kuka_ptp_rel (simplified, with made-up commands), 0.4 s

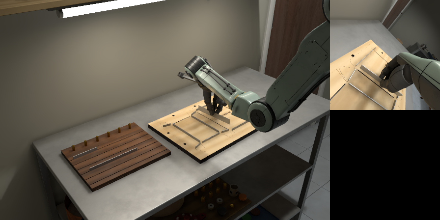R joints -1 20 82 -37 -101 75, 610 -106 66, -9 0 -100, 11 -99 -1, 0, tips 20 47 148, 31 64 150, 8 63 150, -13 52 67. Torso joints 737. Camera -299 771 798, 71 -49 -50, -57 -82 -1

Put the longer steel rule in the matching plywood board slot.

PTP_REL {A1 1.42, A2 -0.63, A3 0.49, A4 4.00, A5 1.00, A6 -2.03}
